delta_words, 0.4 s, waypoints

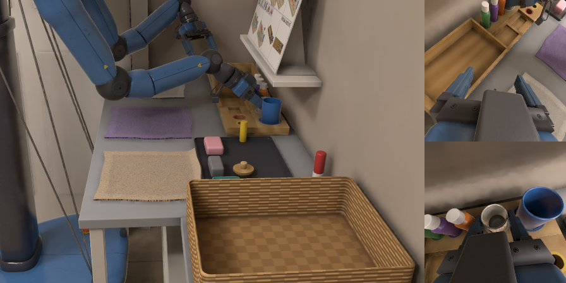R 189 571 1529, 79 61 7, 9 0 -100, 56. L -11 498 1825, 41 74 -53, -79 0 -61, 94. Base. Camera 624, 2 42 91, 100 -4 0

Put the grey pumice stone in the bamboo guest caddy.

R left 66 up 29 near 14 tipnear 1 ccw 2 tipleft 1 L right 0 B500500500
